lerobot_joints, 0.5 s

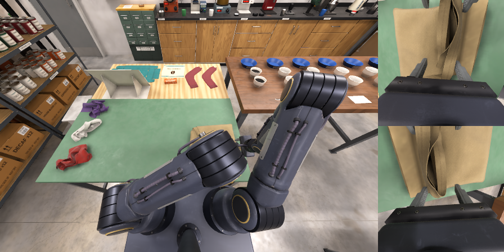R joints -4 38 -40 131 -65 -24 -55, 383 -302 884, 39 12 -91, 91 7 40, 69. L joints -76 71 -29 104 41 5 -67, 374 -174 883, 40 -21 -89, -92 -7 -40, 69. Torso joints 590. Base. Head 0 55. Camera 44 -2 1593, 57 0 -82, 0 -100 0
{"right_j1.pos": -4.2, "right_j2.pos": 38.3, "right_j3.pos": -40.4, "right_j4.pos": 131.1, "right_j5.pos": -65.3, "right_j6.pos": -24.3, "right_j7.pos": -54.6, "right_grip.pos": 63, "left_j1.pos": -76.2, "left_j2.pos": 71.5, "left_j3.pos": -29.2, "left_j4.pos": 103.9, "left_j5.pos": 41.2, "left_j6.pos": 4.7, "left_j7.pos": -67.0, "left_grip.pos": 63, "t1.pos": 589.6, "forward.pos": 0.0, "left.pos": 0.0, "turn_left.pos": 0.0, "pan.pos": 0.0, "tilt.pos": 55.0}

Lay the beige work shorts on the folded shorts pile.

{"right_j1.pos": -14.0, "right_j2.pos": 41.0, "right_j3.pos": -46.5, "right_j4.pos": 122.3, "right_j5.pos": -116.9, "right_j6.pos": -21.2, "right_j7.pos": 3.9, "right_grip.pos": 78, "left_j1.pos": -67.8, "left_j2.pos": 68.8, "left_j3.pos": -28.0, "left_j4.pos": 97.9, "left_j5.pos": 40.3, "left_j6.pos": 19.5, "left_j7.pos": -70.7, "left_grip.pos": 78, "t1.pos": 589.1, "forward.pos": 0.0, "left.pos": 0.0, "turn_left.pos": 0.0, "pan.pos": 0.0, "tilt.pos": 55.0}
